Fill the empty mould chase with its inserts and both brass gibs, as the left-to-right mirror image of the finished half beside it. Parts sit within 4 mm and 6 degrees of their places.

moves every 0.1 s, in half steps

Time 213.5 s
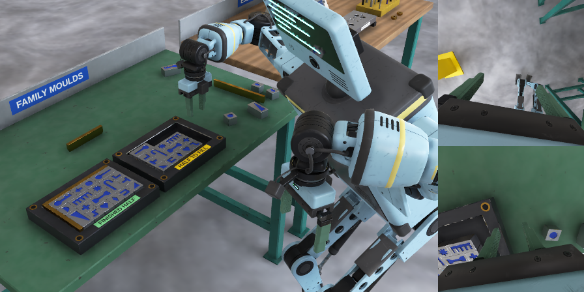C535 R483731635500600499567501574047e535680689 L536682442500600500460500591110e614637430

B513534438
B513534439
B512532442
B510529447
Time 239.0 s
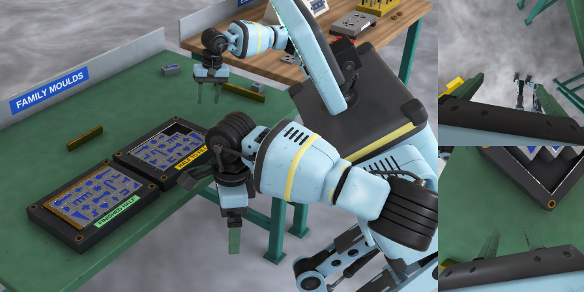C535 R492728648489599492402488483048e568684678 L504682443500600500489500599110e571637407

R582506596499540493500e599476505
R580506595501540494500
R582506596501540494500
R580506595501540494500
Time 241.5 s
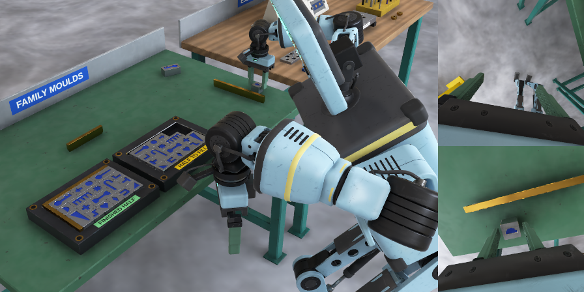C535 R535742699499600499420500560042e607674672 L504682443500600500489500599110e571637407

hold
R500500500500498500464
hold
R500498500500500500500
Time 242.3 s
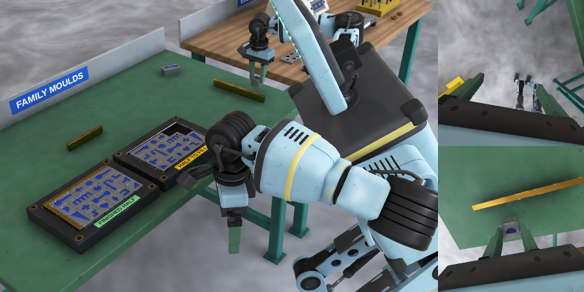C535 R534732698499600499420500560035e608674672 L504682443500600500489500599110e571637407

R463436455
R439456426500502500500
R426476410
R426490405e437516518
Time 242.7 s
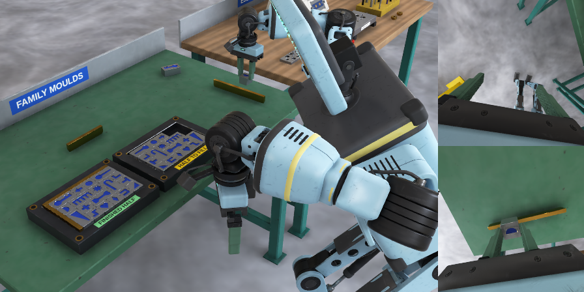C535 R521724682499600500420500560035e601672674 L503682443500600500489500599110e571637407

R424496405e428524518
R424496406e418524516
R424498406e409526512
R424498405500502500500e403534507
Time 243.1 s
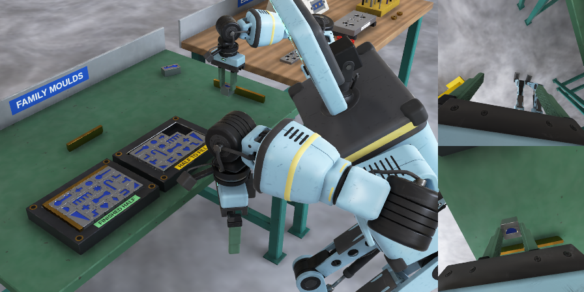C535 R505724661500600500420500561035e583678678 L504682443500600500489500599110e571637407

R426500405
R426500405
R426502405
R424504405
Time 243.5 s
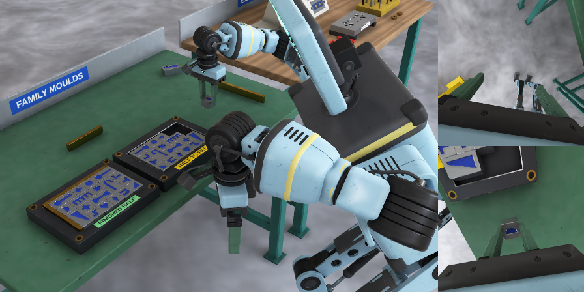C535 R488724640500600500421500561035e558688676 L504682443500600500489500599110e571637407

R424504406e389534459
R427504408500502500500
R438504419
R451506434
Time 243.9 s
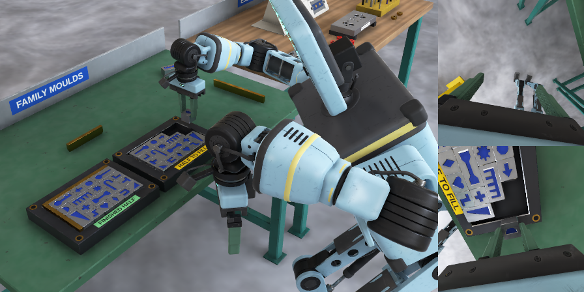C535 R473725621500600500422500562035e535695666 L503682443500600500489500599110e571637407

R464502453e457498470
R477500472e475490482
R489500486e490494493
hold
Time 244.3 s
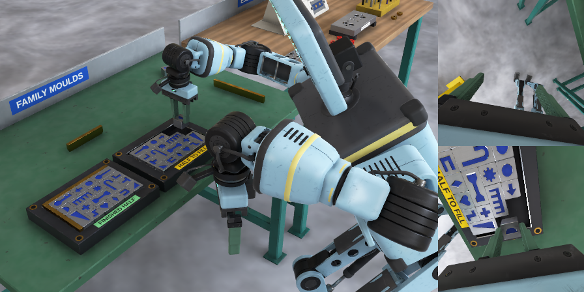C535 R469726616500600500422500562035e528694661 L504682443500600500489500599110e571637407

hold
hold
R502508501
R502520501
R502532501
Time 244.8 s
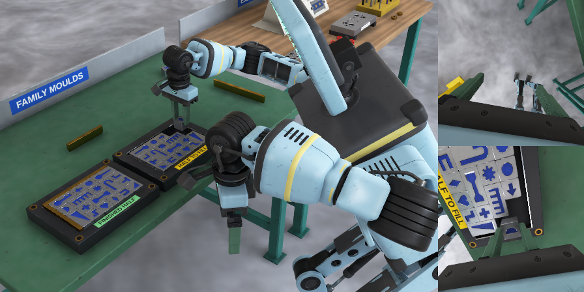C535 R469728616500600500421500562035e529695661 L504682443500600500489500599110e571637407

R500536500
R498532499
R499522497
R497512497
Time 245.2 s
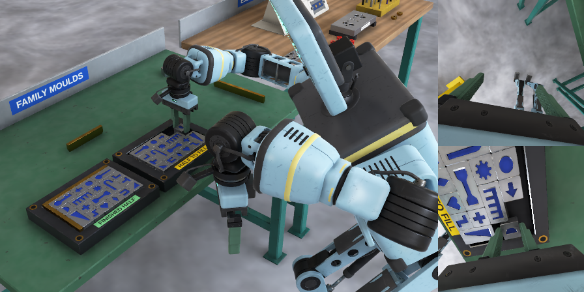C535 R469735616500600500421500562035e529697661 L503682443500600500489500599110e571637407

R497506497
R499502497
R501500498500500500510
R501500498500500500508
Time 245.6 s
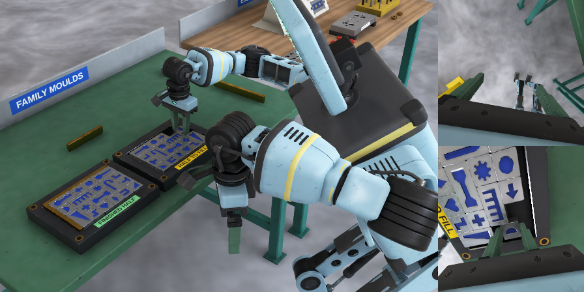C535 R469736615500600500422500562039e529698661 L504682443500600500489500599110e571637407

hold
R500500500
R500500500498500499500
R499496502490500489500
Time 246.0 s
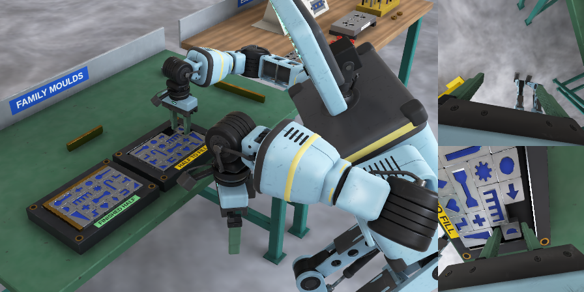C535 R468736615500600499422500562043e529698661 L504682443500600500489500599110e571637407

R501494503483500479500
R500492500483500479500
R501494498488500484500
R511496490493500490500
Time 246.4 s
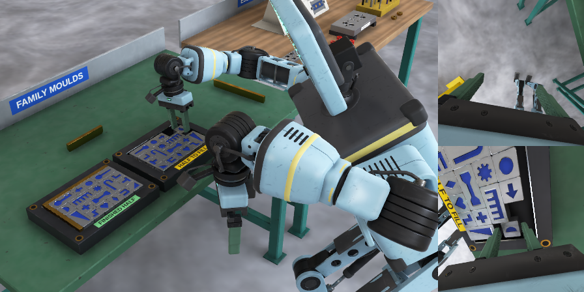C535 R469735615515598488423519561043e527698659 L503682443500600500489500599110e571637407

R521498483497500497500
R521500483
R512500488
R502498496
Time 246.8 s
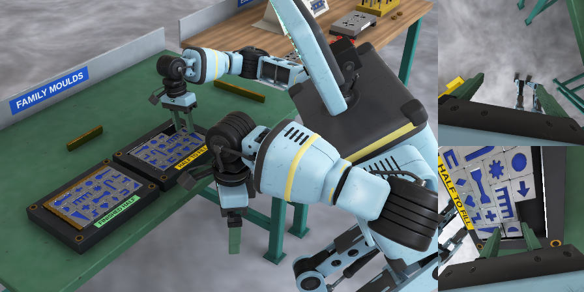C535 R472734612516598487423521561044e527698660 L504682443500600500489500599110e571637407

R497496503
R497488503503500503500
R501480503506502507500
R508474517504504506500
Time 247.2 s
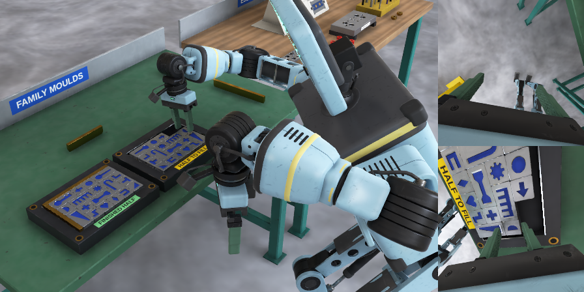C535 R472732612513598489423518561043e527697660 L504682443500600500489500599110e571637407

R514474537503508503505
R527480562504512502500
R537488584504514500500
R543494598503516499500
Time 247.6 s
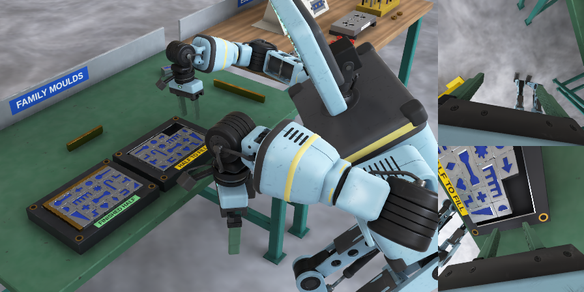C535 R477728625511599491428514568048e537694667 L503682443500600500489500599110e571637407

R547496605502516501500
R548498609504516502500
R548498609505516502500
R548500607504516502500
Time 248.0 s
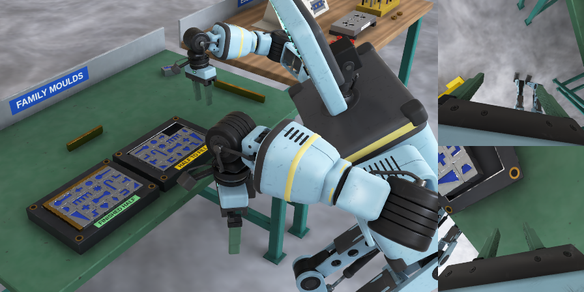C535 R488727649509599492437512577048e556689675 L504682443500600500489500599110e571638407

R548500607504516502500
R548500609504516502500
R548500609504516502500
R548502607505516502500e559482505
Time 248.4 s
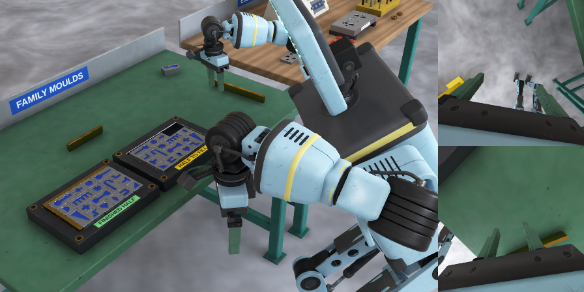C535 R498728673506600492447510584048e572682678 L504682443500600500489500599110e571638407

R550504608505516502500
R548504609504516502500
R548504609504514502500
R548504607505514502500
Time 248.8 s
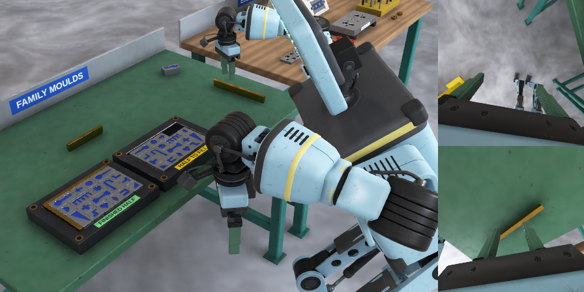C535 R509729697504600495457507590048e581679678 L504682443500600500489500599110e571637407

R548506607505516502500
R548506607504516502500e504504500
R545506606504516502500
R540506592505516502500
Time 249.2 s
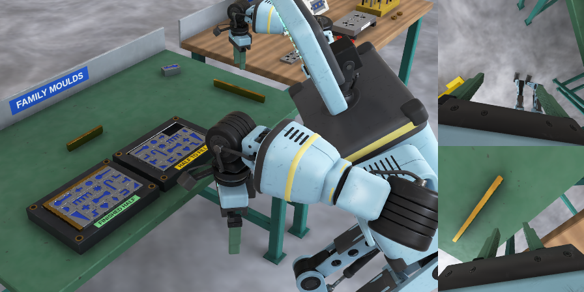C535 R520730720501600496469504595048e582679678 L504682443500600500489500599110e571637407

R533506574505514504500
R523504552503510503500
R513502534504508502500
R505502518
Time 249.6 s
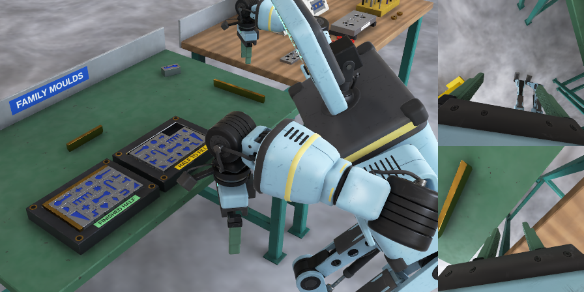C535 R525731732499600498476502597048e580680678 L504682443500600500489500599110e571637407

hold
R498500499
hold
hold
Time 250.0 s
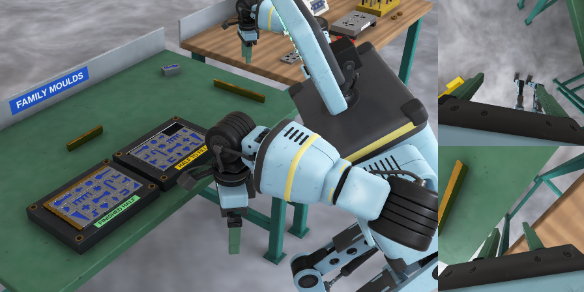C535 R525731734499600499477500597048e580680678 L504682443500600500489500599110e571637407

hold
B501498502
B503494507
B507487514
B511480521
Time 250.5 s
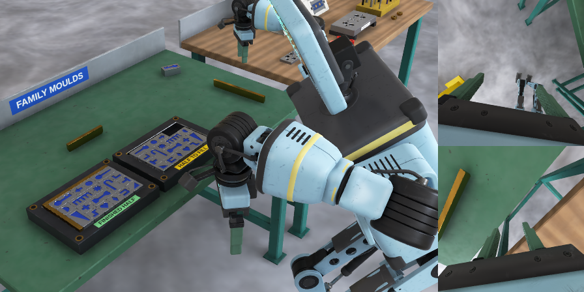C535 R520731734499600500475500597048e575680680 L504682443500600500486500599110e572637409

B514475526
B516472531
B517469534
B518467535
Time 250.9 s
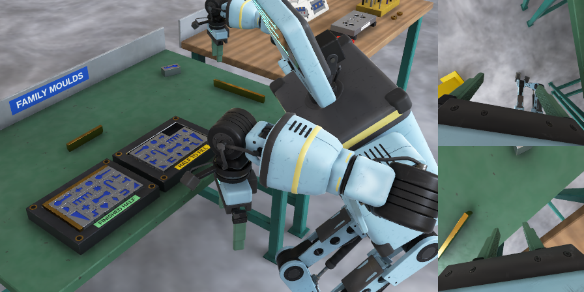C535 R493731737499600499466500594048e553680688 L504682446500600500477500597110e575637417

B519467535
B518469534
B516472531
B513477526
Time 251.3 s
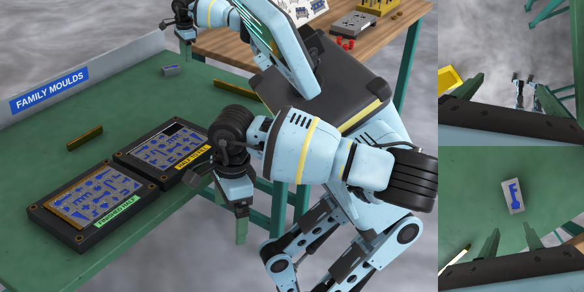C535 R462731737499600499457501590048e528680694 L504682449500600500467500595110e578637428

B510482521
B507487514
B503494507
hold
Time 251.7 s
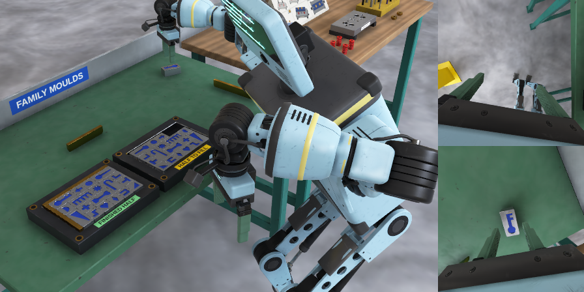C535 R449732736499600499453501588048e516680696 L504682450500600500463500593110e579637432

hold
hold
hold
hold
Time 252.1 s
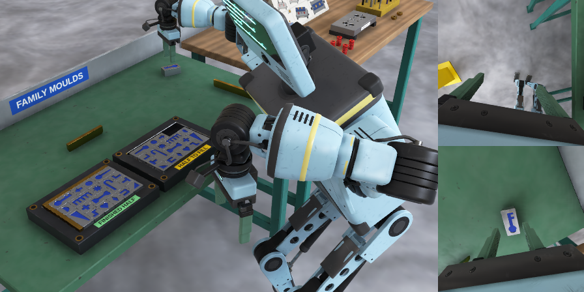C535 R450731735499600499453500588048e517680696 L505682449500600500463500593110e579637432

hold
hold
R502510501
R502522501
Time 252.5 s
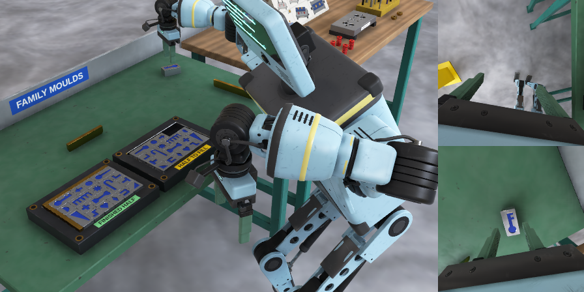C535 R450731735499600499453500588048e517680696 L505682449500600500463500593110e579637432

R503526499
R504528500
R504530502
R502530501
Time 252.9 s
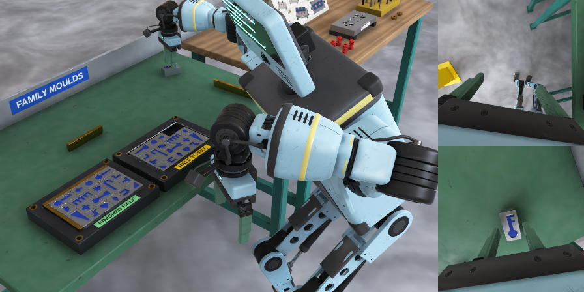C535 R451737735499600499453500588048e518680696 L505682449500600500463500593110e579637432

R498522499
R500512500498500499460
R500504500498500499460
R500500500500500500460
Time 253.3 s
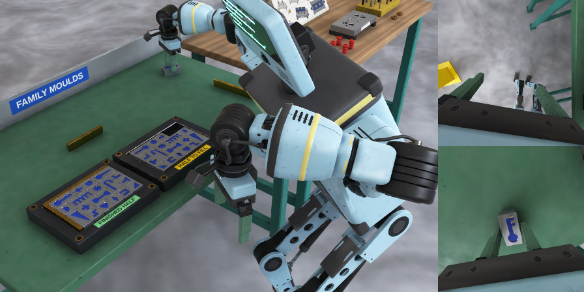C535 R451742735499600498453501588042e517681696 L505682449500600500463500593110e579637432

R500500500500500500464
R500496500
R500484500
R501466498
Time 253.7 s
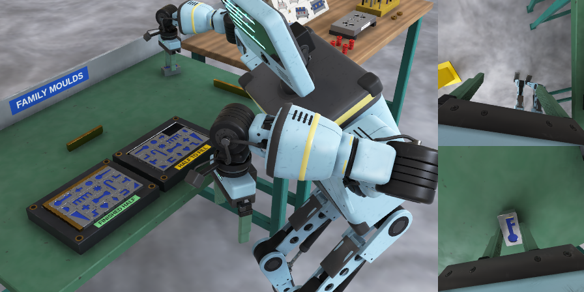C535 R450741735500600498453502588035e517681696 L505682450500600500463500593110e579637432

R501440492501498503500
R501424478502496501500
R504432443500492500500e532484506
R506454404500490500500e549488509
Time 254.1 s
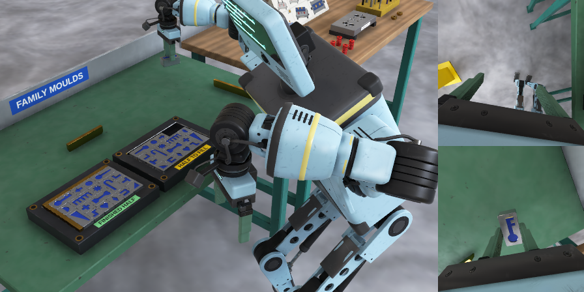C535 R451727729499600499450501586035e521677697 L505682450500600500463500593110e579637432

R509474388499490502500
R509488381497490501500
R510494380498488499500
R509494377498488499500
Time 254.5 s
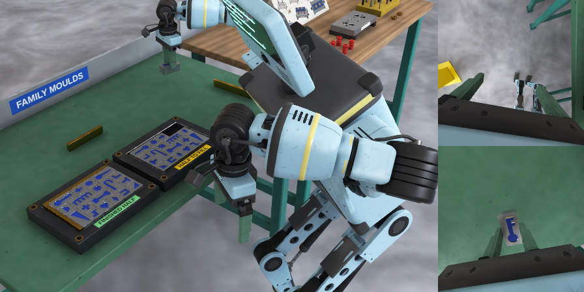C535 R453724707499600499444500583035e531674698 L505682450500600500463500593110e579637432

R508494379498490499500e508504501
R510496380500490500500
R508496379500488500500
R508498379498488499500
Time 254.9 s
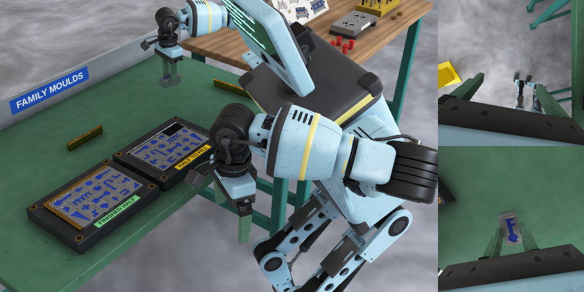C535 R455724681499600500437499578035e531674698 L505682450500600500463500593110e579637432

R509498377498490499500e466512498
R509500377498490499500e451520496
R508500379498488499500e440524493
R508500379500488500500e429526488
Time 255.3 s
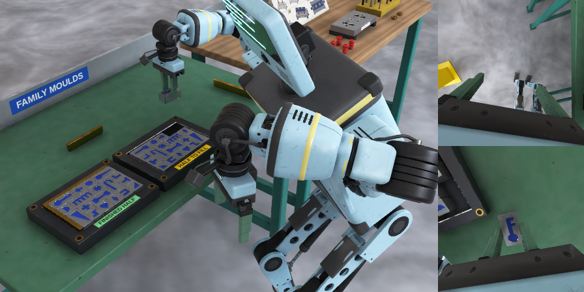C535 R458724652499600500430500571035e520678697 L505682450500600500463500593110e579637432

R511502378500488500500e416530478
R510504380498490499500e408538470
R509504397498490499500e414538466
R506502417500490500500e426532465
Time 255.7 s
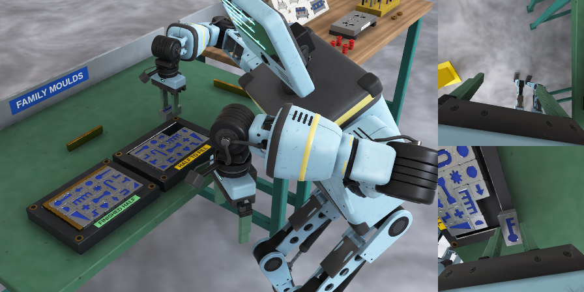C535 R460725629500600500425500566035e501685691 L505682449500600500463500593110e579637432

R505500441500492500500e444524468
R503498460498494499500e463512479
R502498481
hold
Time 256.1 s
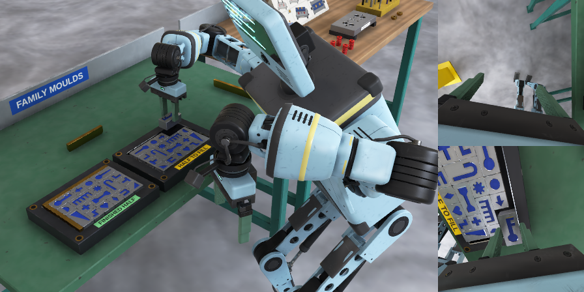C535 R460726618500600500422500562035e493689686 L505682449500600500463500593110e579637432

hold
hold
R502508501
R502520501
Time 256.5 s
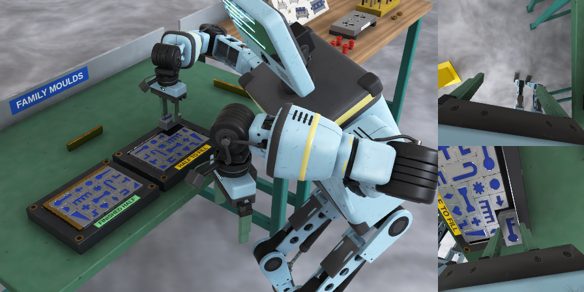C535 R460727618500600500422500562035e493689686 L505682449500600500463500593110e579637432

R502530501
R502536501
R499530497
R497520497
